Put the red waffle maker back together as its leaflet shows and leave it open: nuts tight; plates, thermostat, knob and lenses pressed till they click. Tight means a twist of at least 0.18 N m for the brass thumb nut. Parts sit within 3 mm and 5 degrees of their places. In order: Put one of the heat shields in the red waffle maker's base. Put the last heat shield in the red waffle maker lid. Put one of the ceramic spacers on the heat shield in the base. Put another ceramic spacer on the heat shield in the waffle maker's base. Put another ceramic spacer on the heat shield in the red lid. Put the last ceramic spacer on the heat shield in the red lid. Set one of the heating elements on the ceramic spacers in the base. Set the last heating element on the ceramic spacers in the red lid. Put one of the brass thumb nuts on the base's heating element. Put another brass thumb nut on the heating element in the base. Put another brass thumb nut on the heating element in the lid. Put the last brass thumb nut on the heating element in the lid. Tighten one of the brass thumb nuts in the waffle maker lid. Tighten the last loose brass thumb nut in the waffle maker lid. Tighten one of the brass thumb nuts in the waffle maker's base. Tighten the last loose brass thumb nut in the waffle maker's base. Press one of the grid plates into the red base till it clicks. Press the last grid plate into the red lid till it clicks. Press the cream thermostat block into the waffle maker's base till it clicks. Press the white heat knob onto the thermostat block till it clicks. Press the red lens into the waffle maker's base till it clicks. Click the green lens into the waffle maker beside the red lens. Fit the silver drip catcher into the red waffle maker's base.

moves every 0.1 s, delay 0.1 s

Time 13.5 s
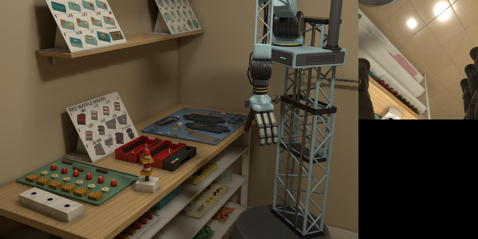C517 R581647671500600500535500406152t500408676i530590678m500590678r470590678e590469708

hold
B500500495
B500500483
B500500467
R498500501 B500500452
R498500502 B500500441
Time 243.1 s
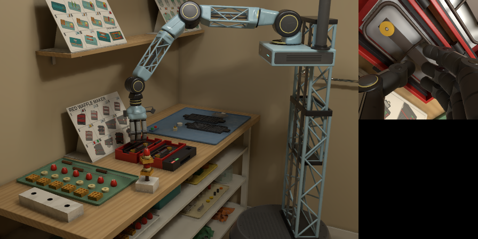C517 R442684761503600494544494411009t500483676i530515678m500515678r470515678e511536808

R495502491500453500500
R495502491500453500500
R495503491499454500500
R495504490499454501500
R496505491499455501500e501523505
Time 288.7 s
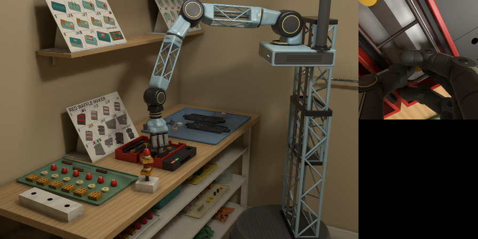C517 R470693735502600494529494404009t500484675i530484652m500516678r470484651e513528784

R500505501500551500500
R500505501500552500500
R500505500501552500500
R500505500501552500500
R501505500500552500500
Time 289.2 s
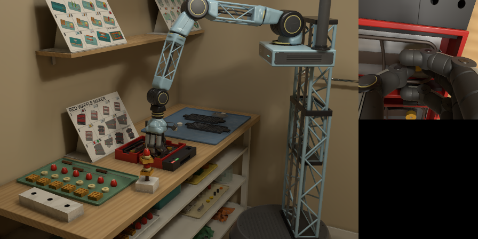C517 R470693735497600495443494418009t500483675i530484652m500516678r470484651e517522768

R500505500500552500500
R500505500501551500500
R500505500501551500500
R500505500501552501500
R500505500500552501500
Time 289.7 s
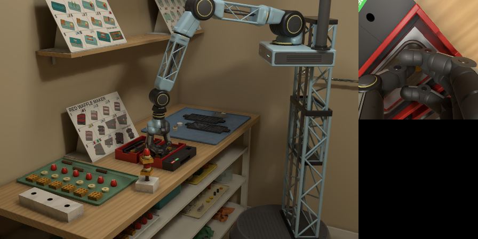C517 R470693735495600499400495494009t500483675i530484652m500515678r470484651e523522752

R500505500500552501500
R499505500501552500500
R499505500501551500500
R499505499501551501500
R499505500501552501500
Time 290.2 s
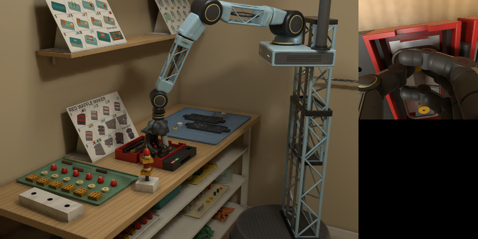C517 R470693735497600504434495575009t500483675i530484652m500515678r470484651e530525738

R499505500501552501500
R499505500501552501500
R499505500500551501500
R499505501500551500500
R499505501500552500500
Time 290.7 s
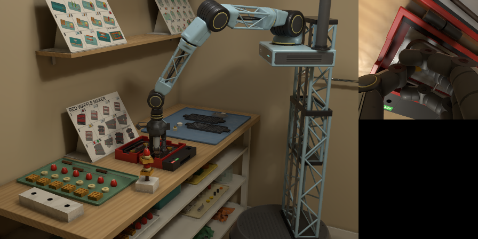C517 R470693735501600505518494598009t500483675i530484652m500516678r470484651e536531728

R499505501501552500500
R499505501501552500500
R499505501501552500500
R500505502500552500500
R500505502500551500500
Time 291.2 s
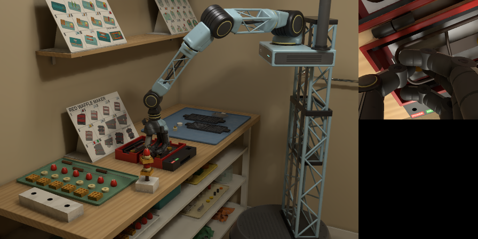C517 R470693735506600503589494546010t500484675i530484652m500516678r470484651e540536723

R500502502500541500500
R501494501500522500500
R501492501
R500493500
hold
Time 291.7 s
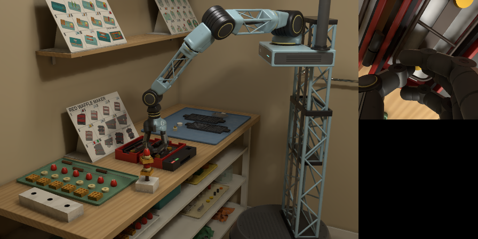C517 R470691735506600500600494501009t500483676i530484652m500515678r470484651e541535722

hold
hold
R500499500500488500500
R500499500500474500500
R499499499500461500500
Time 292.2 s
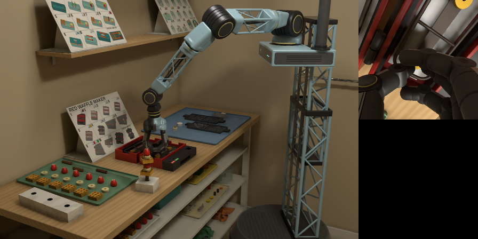C517 R470690735506600500599494512009t500483676i530484652m500515678r470484651e541534722

R500500500500454500500
R500500500500450500500e496494505
R501500501500449500500
R500499500500449500500
R500499500500449500500
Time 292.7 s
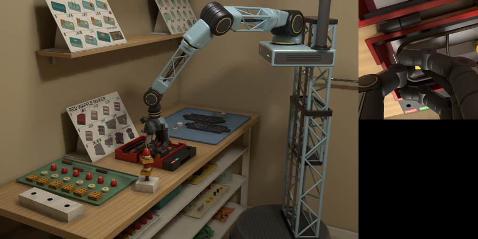C517 R470690735504600505557494582009t500483676i530484652m500515678r470484651e538530726

R500500500500449500500
R501500500500449500500
R501500500500449500500
R501500501500449500500
R500499501500449500500
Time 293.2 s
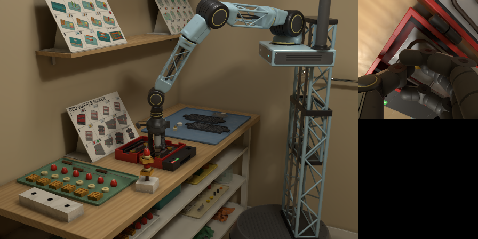C517 R470691735498600506470494595009t500483676i530484652m500515678r470484651e533524734

R500499501500449499500
R501500501500449499500
R500500500499449500500
R500500500499449500500
R500500501499449499500
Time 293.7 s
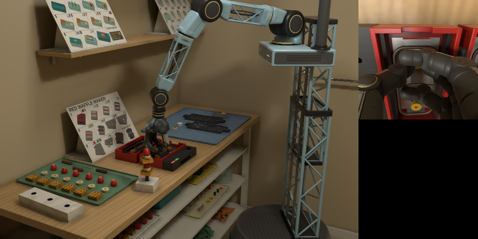C517 R470690735494600502406493534009t500483676i530484652m500515678r470484651e526520747

R501500501500449499500
R500500501499449500500
R500500500499449500500
R500499501499450499500
R500500501500450499500
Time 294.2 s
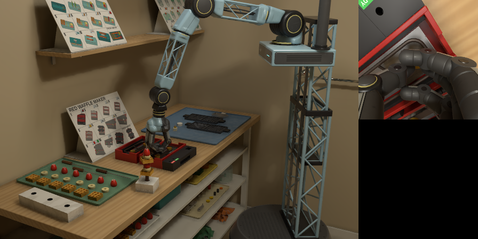C517 R470690735494600497416494447009t500483676i530484652m500515678r470484651e519519763

R500500501500449500500
R500500500499449500500
R500500500499449499500
R499500501500449499500
R499500500500449500500
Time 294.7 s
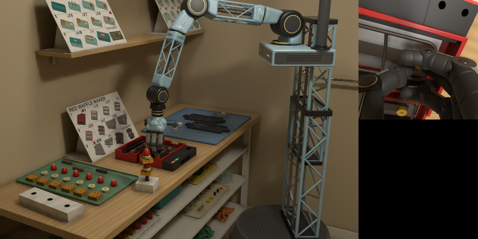C517 R470690735499600494490494401009t500483676i530484652m500515678r470484651e514523780

R500500499499449500500
R500500500499449499500
R500500501499450499500
R500500500500451500500
R500500499500452500500
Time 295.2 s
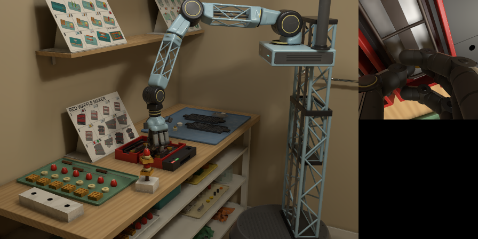C517 R469690735505600496572494431009t500483676i530484652m500515678r470484651e512531793

R501500499500452500500
R500500500499451500500
R500500500499451500500
R500501500500451500500
R500500499500451500500e499512507
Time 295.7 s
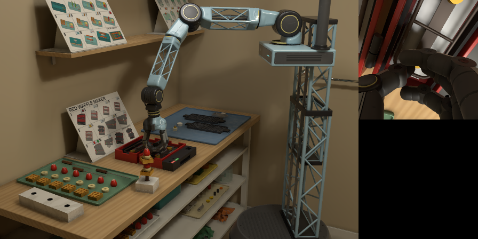C517 R469690735506600501599494510009t500483676i530484652m500515678r470484651e511537798

R501500499500452500500
R501500500499452500500e499512511
R500499499499462500500e499513515
R500500500500480500500
hold
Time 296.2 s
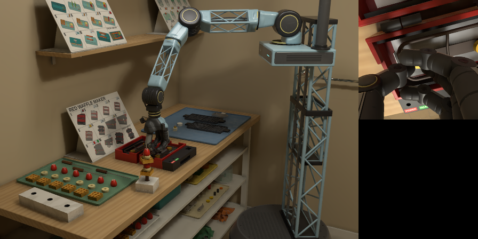C517 R469690735504600504564494576009t500483676i530484652m500515678r470484651e511543803

hold
hold
R500504501
R500508501
R500510500500503500500
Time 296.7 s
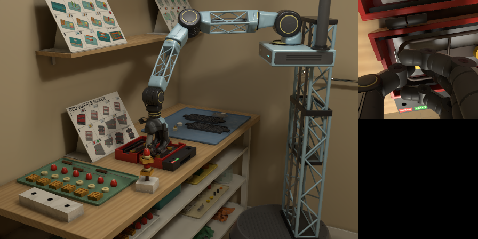C517 R469691735504600505563494577009t500483676i530484652m500515678r470484651e511544803

R500508500500507500500e499507501
R500505500500516500500e500505500
R501505500500527500500e500503500
R501505500500538500500e500490489
R501505500500545500500
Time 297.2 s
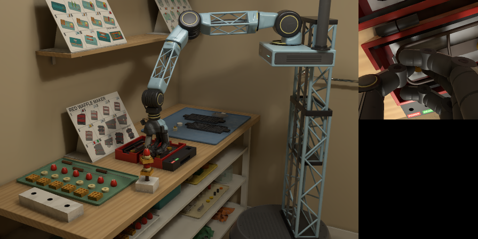C517 R469693735505600504582494557009t500483676i530484652m500515677r470484651e511543801

R500504500500549500500
R500504500500550500500
R500504500500550500500
R500505499501550500500
R500505499501550500500
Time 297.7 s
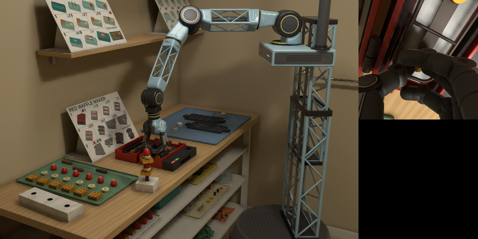C517 R469693735506600498597494475010t500483676i530484652m500515677r470484651e511537796

R500505499500550501500
R500504500500549501500
R500504499500549500500
R500505499500550500500
R500505499501552500500
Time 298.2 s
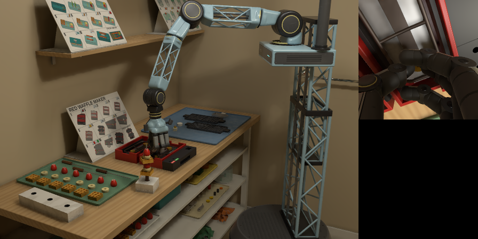C517 R470693735503600494543493410009t500482676i530484652m500514677r470484651e512530787

R500505500501552500500
R500505500501552500500
R500505500500552501500
R499505500500553501500
R499505500501553500500
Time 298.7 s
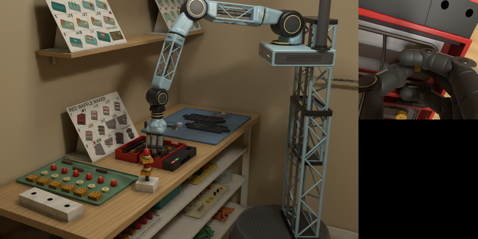C517 R470693735497600494456493411009t500482676i530484652m500514677r470484651e516523771

R500504500501552500500
R500504500501552500500
R500505500501552500500
R499505500500553500500
R500504500500553501500
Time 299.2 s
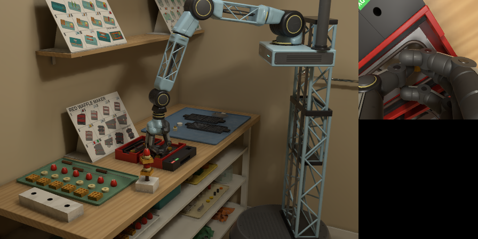C517 R470693735495600499402495481009t500481676i530484652m500514677r470484651e522522755

R500504500501552501500
R500504500501552500500
R499504500501552500500
R499505500501552500500
R499504500501552501500
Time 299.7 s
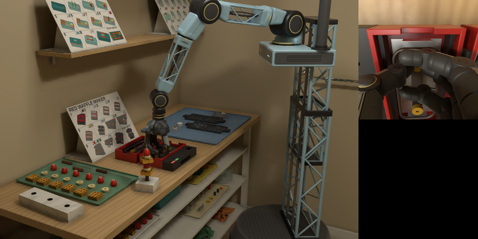C517 R470693735496600504425494566009t500481676i530484652m500514677r470484651e529524740

R499504500500553501500
R499504500500553501500
R499504500500552500500e510514483
R499504500501552500500e509516484
R499505501501552500500e509515486
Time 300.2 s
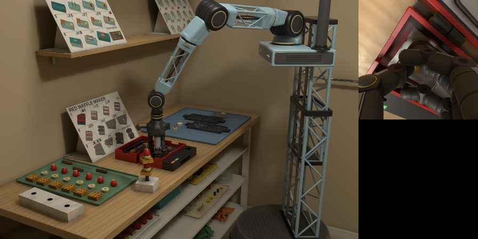C517 R470693735501600506507494600009t500482676i530484652m500515677r470484651e535530730

R500504500500552501500e509514486
R500505501500552501500
R500505500500553500500
R500504500500553500500
R501505500500552500500
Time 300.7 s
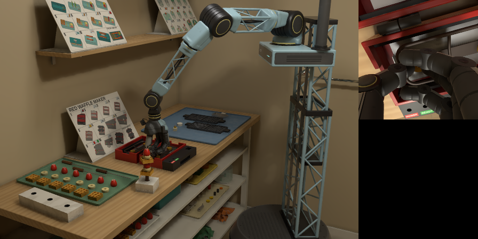C517 R470693735505600503584494554010t500482676i530484652m500515677r470484651e539536724

R501505500500552501500
R500501500500541501500
R500494499500522500500
R500491499
R500492500
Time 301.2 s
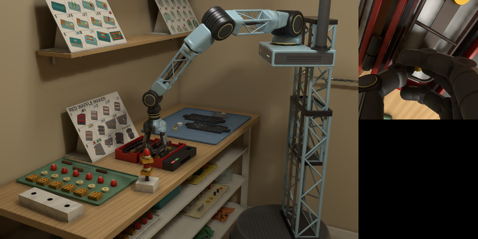C517 R470692735506600500600494493009t500482676i530484652m500515678r470484651e541536722

hold
hold
hold
R501500501500488500500
R501500501500475500500
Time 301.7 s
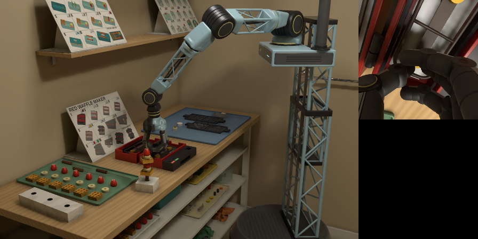C517 R470691735506600500600494494009t500483676i530484652m500515678r470484651e541535722

R500500500500462500500e497495504
R500500500500455500500
R500500500500451500500
R500500501500450500500
R500500500500450500500e494492508
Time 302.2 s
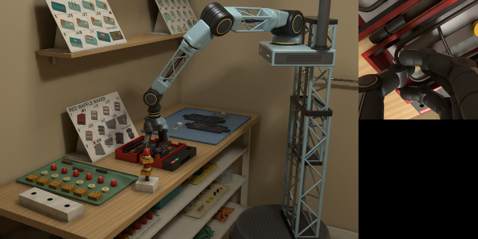C517 R470691735505600504578494562009t500483676i530484652m500515678r470484651e538531725

R501500499500450500500
R501500500500450500500
R500499501500450500500
R500499501500450499500
R501500501500450499500
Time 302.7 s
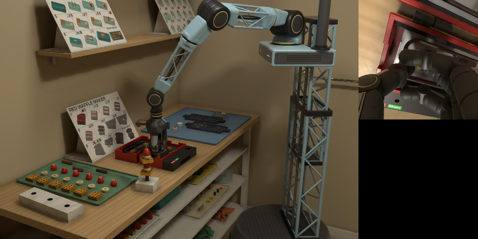C517 R470691735500600506500494600009t500483676i530484652m500515678r470484651e534526732

R500500500500450500500
R500499500500450500500
R501500501500451500500
R501500501499451499500
R500500500499450499500
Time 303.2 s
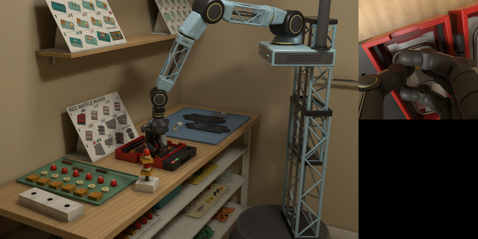C517 R470691735495600504422493563009t500483676i530484652m500515678r470484651e528521743

R500499501499450500500
R500500501500450500500
R500500501500450500500
R500500500500450499500
R500500501499451499500
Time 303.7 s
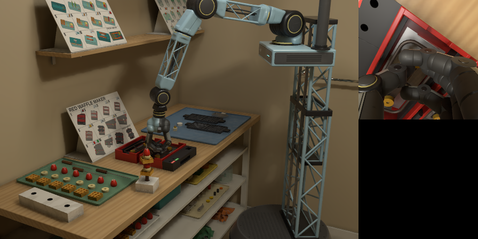C517 R470691735493600499403493478009t500483676i530484652m500515678r470484651e522519757

R500500501499451499500
R500500501499450500500
R500500500499450500500
R500500500500450499500
R499500501500451499500
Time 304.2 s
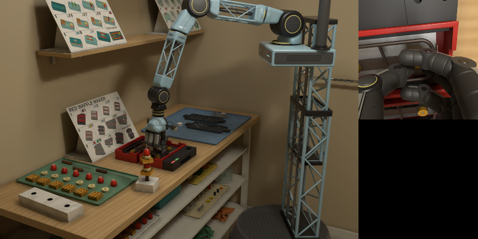C517 R470690735497600495456494411009t500483676i530484652m500515678r470484651e516522775

R499499501499450500500
R500500500499450500500
R500500500500450500500
R500500500500450500500
R500500500500450499500
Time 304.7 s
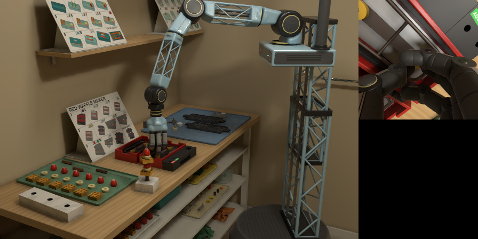C517 R469690735502600495542494409009t500483676i530484652m500515678r470484651e512528789

R501500500499451499500
R499500500499452500500
R500501500500453500500
R500500499500454500500
R500500499500468500500
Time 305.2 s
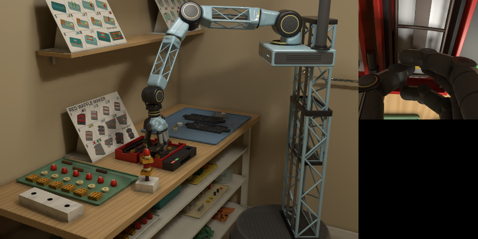C517 R469690735506600499596494473009t500483676i530484652m500515678r470484651e511535797

R500500500500486500500
R501500500500497500500
hold
hold
R500503500
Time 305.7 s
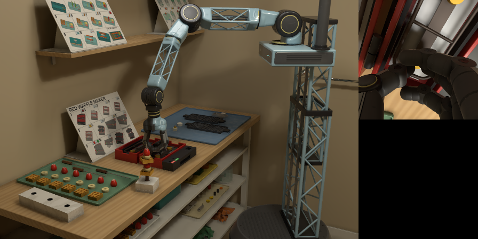C517 R469690735506600500600494493009t500483676i530484652m500515678r470484651e511536798

R500508500
R501510500500503500500
R501508500500506500500
R501505500500514500500
R501505500500524500500
